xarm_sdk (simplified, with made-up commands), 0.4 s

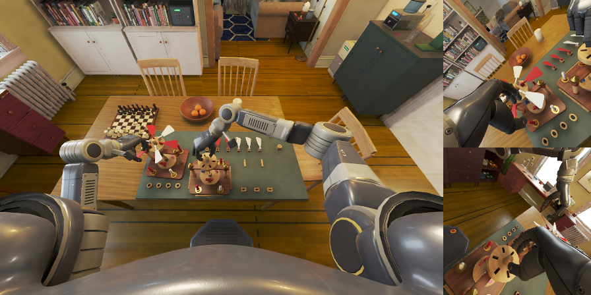R 420 72 292, -5 0 -100, -29 96 1, 29, tips 15 24 124, 24 69 126, 6 69 125, -10 41 65, -21 40 59. L 414 341 318, 0 0 -100, -98 18 0, 36, tips 15 -21 125, 24 -72 126, 6 -72 125, -10 -40 66, -21 -39 60. Base. Head 0 58. Camera 103 1 872, 53 0 -85, 0 -100 0
right.set_servo_cartesian([420.0, 71.6, 292.0, 179.3, -2.7, -162.9])
right.set_gripper_position(258)
right.move_thumb(15.5, 24.5, 124.3)
right.move_index(24.3, 68.6, 125.6)
right.move_middle(6.3, 68.6, 124.8)
right.move_ring(-10.2, 41.0, 65.2)
right.move_little(-21.4, 39.7, 58.6)
left.set_servo_cartesian([413.6, 340.9, 317.9, 179.8, -0.2, -100.3])
left.set_gripper_position(319)
left.move_thumb(15.0, -21.0, 124.6)
left.move_index(24.3, -72.2, 125.5)
left.move_middle(5.9, -72.0, 125.4)
left.move_ring(-9.6, -40.1, 65.7)
left.move_little(-21.0, -39.5, 59.5)
base.move(0.0, 0.0, 0.0)
head.move(0.0, 58.0)

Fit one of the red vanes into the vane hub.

right.set_servo_cartesian([420.5, 71.4, 319.4, 179.3, -2.7, -162.9])
right.set_gripper_position(261)
right.move_thumb(15.3, 24.6, 124.3)
right.move_index(24.2, 69.4, 125.6)
right.move_middle(6.4, 67.9, 124.9)
right.move_ring(-10.2, 40.0, 66.2)
right.move_little(-21.4, 38.7, 59.6)
left.set_servo_cartesian([413.7, 340.8, 317.9, 179.8, -0.2, -100.3])
left.move_thumb(15.0, -21.1, 124.6)
left.move_index(24.2, -72.2, 125.5)
left.move_middle(5.9, -72.1, 125.4)
left.move_little(-21.7, -39.5, 59.1)
base.move(0.1, 0.0, 0.0)
